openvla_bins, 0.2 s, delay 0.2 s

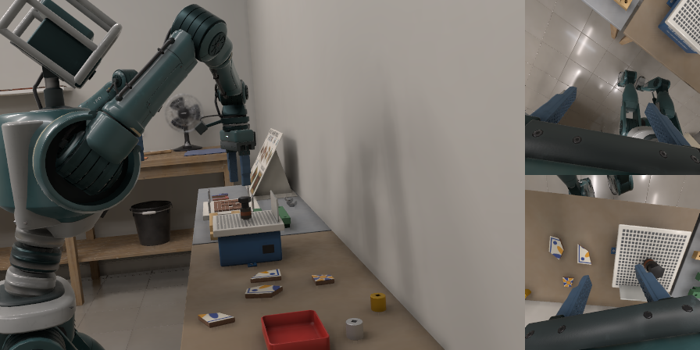R -56 9 1325, 7 99 14, -41 -10 91, 70. L -359 -54 1516, 8 99 14, 45 9 -89, 110. Base. Camera 422, -8 -99 -14

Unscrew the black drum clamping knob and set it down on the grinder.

132 134 148 133 193 139 162 128 128 128 128 128 128 255 128 128 128
